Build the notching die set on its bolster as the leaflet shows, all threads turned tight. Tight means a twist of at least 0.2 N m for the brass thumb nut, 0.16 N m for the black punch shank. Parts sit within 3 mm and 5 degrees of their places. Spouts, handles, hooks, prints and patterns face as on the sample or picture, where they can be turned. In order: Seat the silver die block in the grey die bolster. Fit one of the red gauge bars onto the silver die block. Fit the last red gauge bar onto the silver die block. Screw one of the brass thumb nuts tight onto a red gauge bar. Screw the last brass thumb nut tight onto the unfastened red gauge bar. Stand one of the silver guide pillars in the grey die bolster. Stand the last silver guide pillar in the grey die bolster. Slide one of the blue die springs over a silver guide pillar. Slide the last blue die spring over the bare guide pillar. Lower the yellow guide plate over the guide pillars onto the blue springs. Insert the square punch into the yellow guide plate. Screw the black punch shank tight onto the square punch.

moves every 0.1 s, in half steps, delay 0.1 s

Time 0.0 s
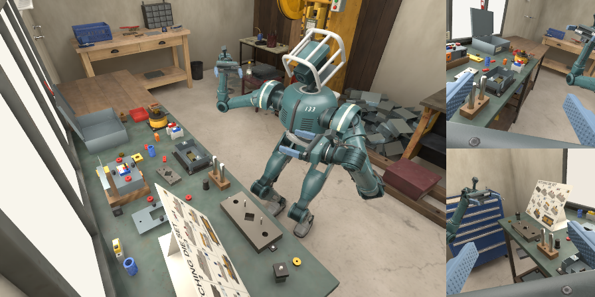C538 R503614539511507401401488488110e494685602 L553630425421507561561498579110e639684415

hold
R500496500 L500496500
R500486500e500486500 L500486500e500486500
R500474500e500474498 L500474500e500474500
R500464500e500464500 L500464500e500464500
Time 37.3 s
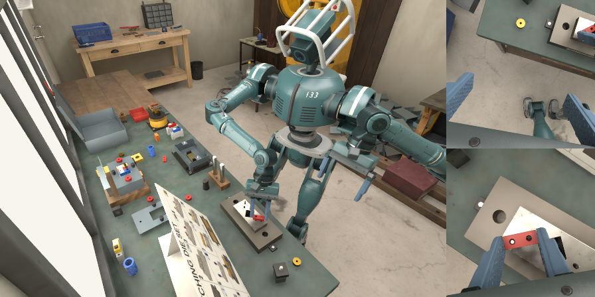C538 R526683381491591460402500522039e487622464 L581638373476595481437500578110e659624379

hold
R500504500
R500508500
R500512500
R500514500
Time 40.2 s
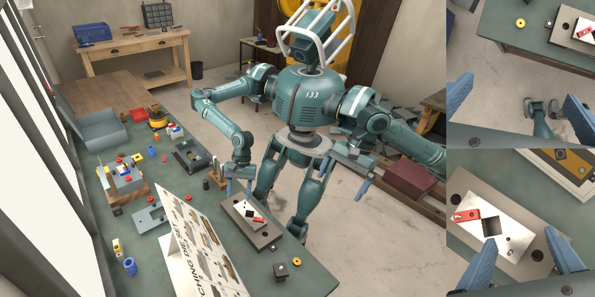C538 R506675399493591460401500517058e471617482 L581638373476595481437500578110e659624379

R422508571502496500500
R422506571502494500500e464496594
R423506569502494500500e472494593
R421506569502496500500
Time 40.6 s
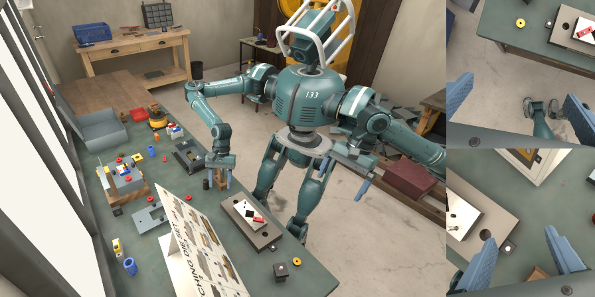C538 R489677415495591460401500513058e462617502 L581638373476595481437500578110e659624380

R422506571500496500500
R424506571500494500500
R424506571502494502500
R421506569502494502500
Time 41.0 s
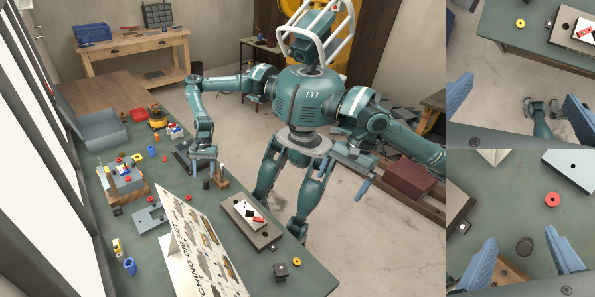C538 R472678430497592460400500509058e459618523 L581638373476595481437500578110e659624379

R421506569502494500500
R422508571502494500500e511496569
R424510571502492500500
R424510571502490500500
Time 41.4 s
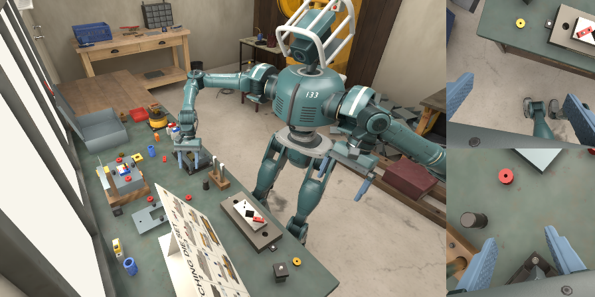C538 R454680446499592461400500504058e461618540 L581638373476595481437500578110e659624379

R424510571502490502500
R424510573502490502500
R426512573502488502500
R426514573502486500500
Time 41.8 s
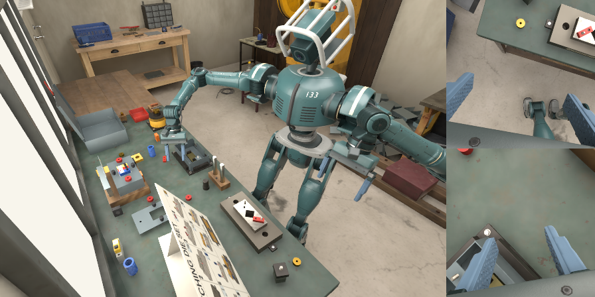C538 R438682462501592462400500497058e464619551 L581638373476595481437500578110e659624379

R430516570502484500500
R438516562502484502500
R451516552502484502500
R464514537502486502500
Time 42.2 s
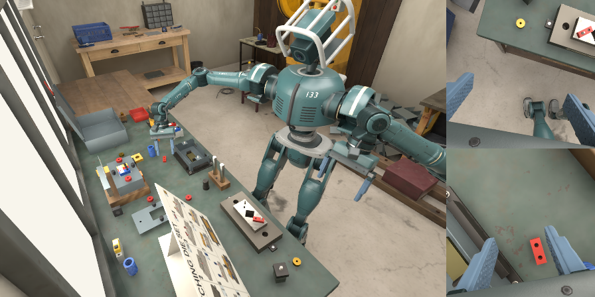C538 R423685476506593463401500485058e466620554 L581638373476595481437500578110e659624379

R478510522502490502500
R488504512
R495502505502498500500
hold
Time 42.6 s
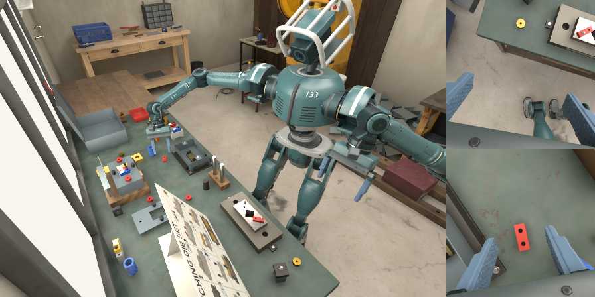C538 R419687481508593465402500479058e466621554 L581638373476595481437500578110e659624379

R502500500500500500500
hold
R500500500
R500504500500500500476
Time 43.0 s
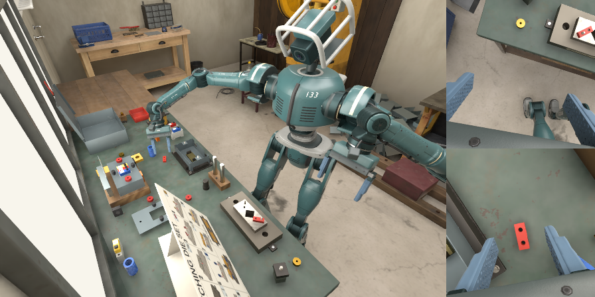C538 R419687481508593465402500479058e466621554 L581638373476595481437500578110e659624379

R500510500
R502518502
R502530502
R502536502
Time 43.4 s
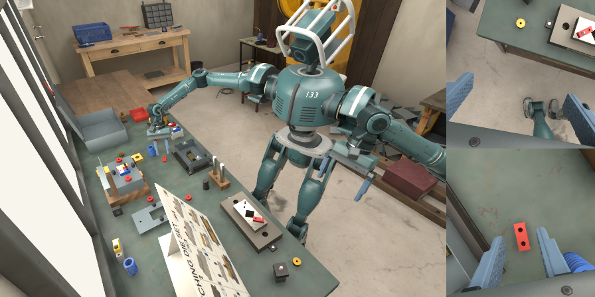C538 R419690481508593465402500479034e465621553 L581638373476595481437500578110e659624379

R502534502e497498494
R500526500e499498494
R498516500500500502500
R500512500
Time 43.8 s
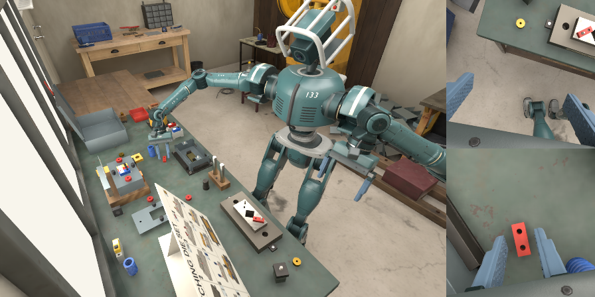C538 R419697481508593465402500479034e465622552 L581638373476595481437500578110e659624379

hold
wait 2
R500500502500500500466
hold
R500500500
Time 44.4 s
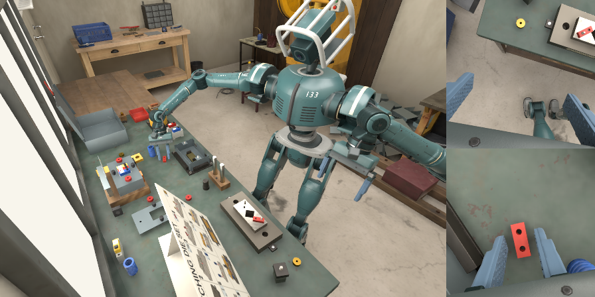C538 R419698481507593465402500478033e465622552 L581638373476595481437500578110e659624380

hold
hold
hold
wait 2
R500490500
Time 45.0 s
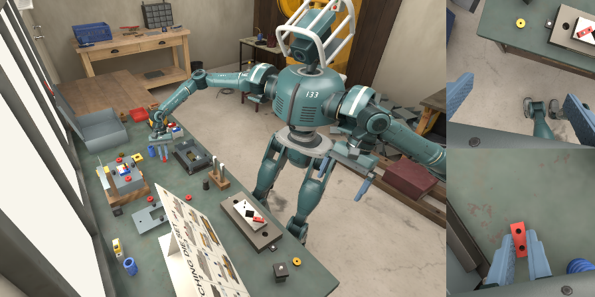C538 R419698482507593465402500478015e465622552 L581638373476595481437500578110e659624380

R502480498
R509466492
R519458484500502500500
R535458469500506500500
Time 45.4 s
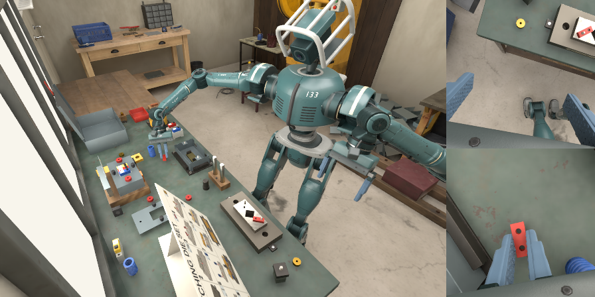C538 R420693481507593465402500478015e465621553 L581638373476595481437500578110e659624380

R551464454500508498500
R563470444500508498500
R572476438500508500500
R576482435500508500500
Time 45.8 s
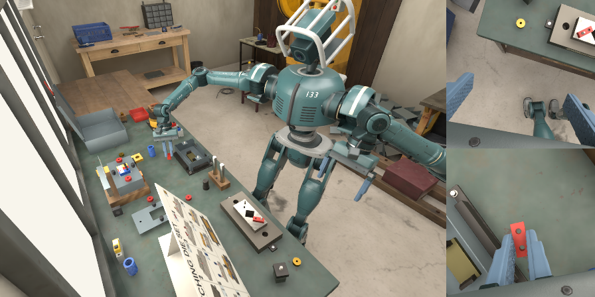C538 R430685472506593465401500484015e466619554 L581638373476595481437500578110e659624380

R577484433498508498500
R577484433498510498500e488492468
R577484433500510500500e484488458
R575484433500510500500
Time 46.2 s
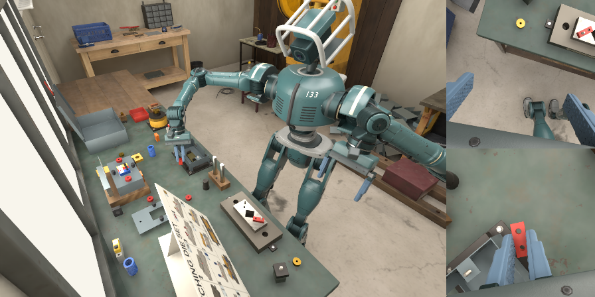C538 R447682457503593464400500490015e464618549 L581638373476595481437500578110e659624380

R575484433500510500500
R577484433500508498500
R577486433500508498500
R577486433500510500500
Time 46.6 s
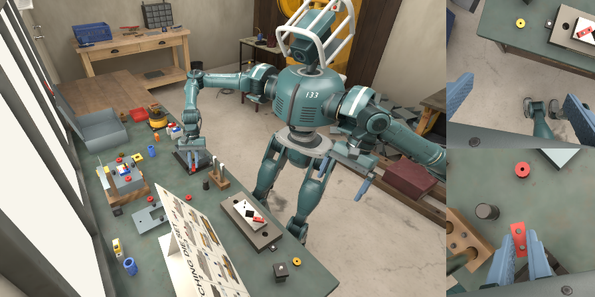C538 R464678442501593464400500497015e460617536 L581638373476595481437500578110e659624379

R577484433498510500500e497490417
R577484433498510500500e501486416
R576484435500510498500e506488413
R577486435500510498500
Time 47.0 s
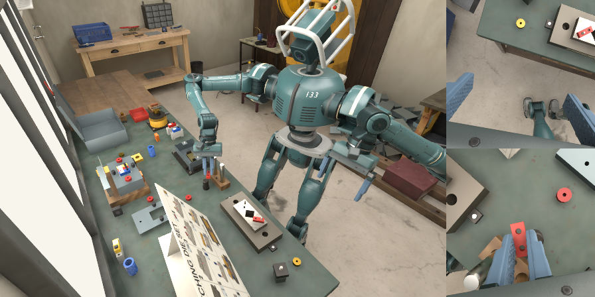C538 R481675427498593464400499504015e460615518 L581638373476595481437500578110e659624379

R577484433500510500500
R577486433500510500500
R575486433498508500500
R574494436498508500500e541494411
